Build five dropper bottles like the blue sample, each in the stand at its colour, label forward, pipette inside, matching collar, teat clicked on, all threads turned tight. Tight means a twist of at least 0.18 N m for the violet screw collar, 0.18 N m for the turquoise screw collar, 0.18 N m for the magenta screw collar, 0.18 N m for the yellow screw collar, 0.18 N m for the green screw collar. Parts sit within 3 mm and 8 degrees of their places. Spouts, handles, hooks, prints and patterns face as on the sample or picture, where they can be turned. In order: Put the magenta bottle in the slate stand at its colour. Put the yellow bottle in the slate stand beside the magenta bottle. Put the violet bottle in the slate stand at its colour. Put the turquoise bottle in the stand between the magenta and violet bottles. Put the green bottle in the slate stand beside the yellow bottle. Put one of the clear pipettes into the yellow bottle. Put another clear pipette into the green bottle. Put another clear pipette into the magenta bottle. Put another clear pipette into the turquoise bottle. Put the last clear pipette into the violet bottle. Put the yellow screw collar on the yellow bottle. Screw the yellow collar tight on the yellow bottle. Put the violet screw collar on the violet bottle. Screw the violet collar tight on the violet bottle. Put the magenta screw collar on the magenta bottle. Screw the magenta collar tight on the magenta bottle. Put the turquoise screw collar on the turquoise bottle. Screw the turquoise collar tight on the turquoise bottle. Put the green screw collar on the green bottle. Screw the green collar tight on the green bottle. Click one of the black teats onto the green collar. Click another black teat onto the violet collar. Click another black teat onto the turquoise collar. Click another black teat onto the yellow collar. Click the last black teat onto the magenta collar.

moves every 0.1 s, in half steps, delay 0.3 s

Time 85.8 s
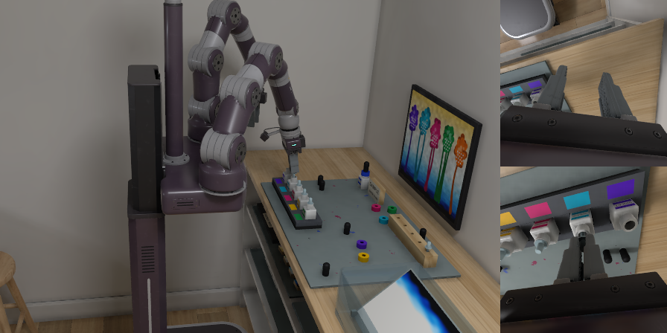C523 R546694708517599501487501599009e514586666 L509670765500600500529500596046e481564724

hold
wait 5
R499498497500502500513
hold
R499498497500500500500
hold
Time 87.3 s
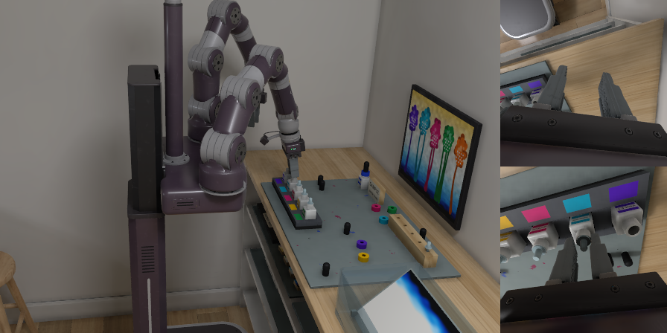C523 R546696708517599501487501599022e514587666 L509670765500600500529500596046e481564724

R559482430
R571496413
R578502407499500497500
R578506407
R579506405
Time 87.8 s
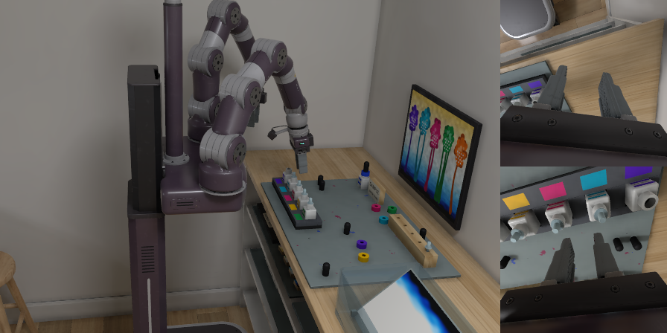C523 R556688697517599502487500599030e519580656 L509670765500600500529500596046e481564724

R579506405499502497500
R579508405
R579508405499500497500
R579506405
R579506405499500496500
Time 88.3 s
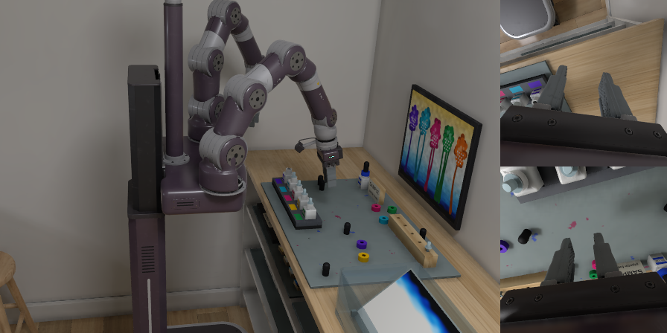C523 R574690675518598502487500599030e528580646 L509670765500600500529501596046e482564724

R581508404
R579508405
R579506405
R579506405
R578508407499500496500
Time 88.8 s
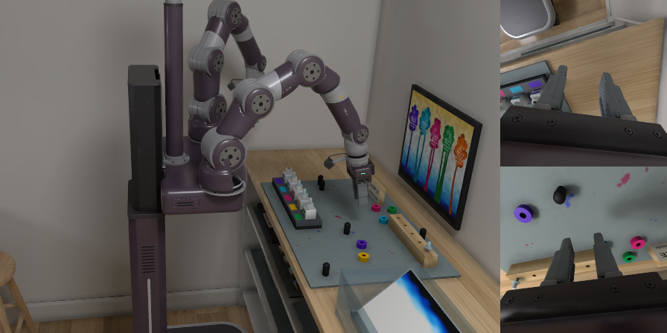C523 R597693648519598503487500599030e543586631 L509670765500600500529500596046e481564724

R578508407
R579506405
R577506409
R573506416
R558506432499502496500
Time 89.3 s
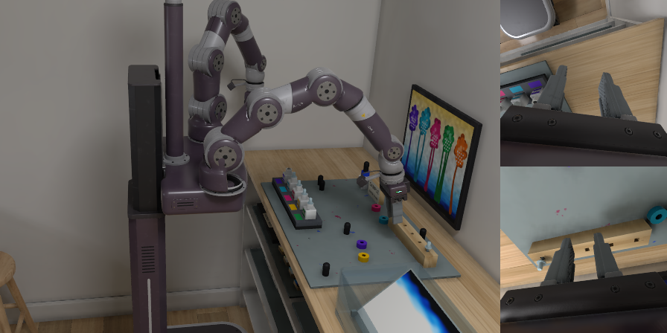C523 R618695624520598503487500599030e554596617 L509670765500600500529500596046e481564724

R538504452
R522500474499500497500
R508498490
hold
hold
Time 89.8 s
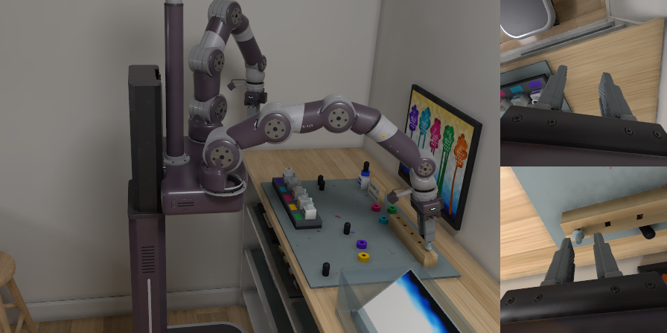C523 R633696606521598503487499599030e560608608 L509670764500600500529500596046e481563724

hold
hold
hold
R497498501
hold
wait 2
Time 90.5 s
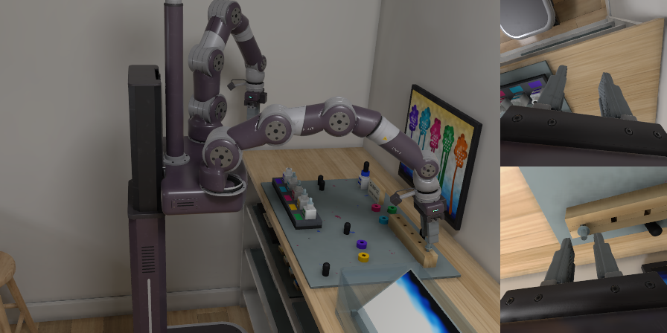C523 R634696606521598503487500599030e560608609 L509670765500600500529500596046e481564724

R498512499
R498524499
R497528501
R497522501
R500512500
hold
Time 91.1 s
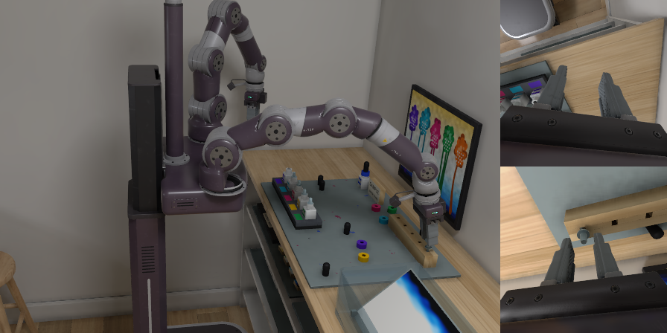C523 R634700606521598503487500599030e561611609 L509670765500600500529500596046e481564724

R498498499
hold
R498498499500500500478
hold
hold
hold
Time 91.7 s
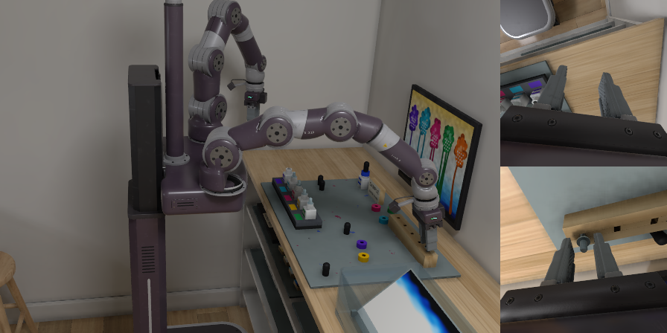C523 R634702606521598503487500599030e561612609 L509670765500600500529500596046e481564724

hold
R498498499500500500497
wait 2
R497484501
R497466501
R497438501
R494420504
R480422520
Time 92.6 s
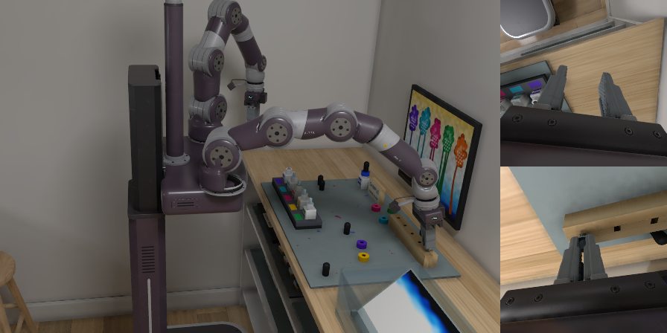C523 R634702606521598503487500599009e561611609 L509670765500600500529500596046e481564724

R466438543
R446458568500498500500
R431478586
R424490594
R423496598502498501500
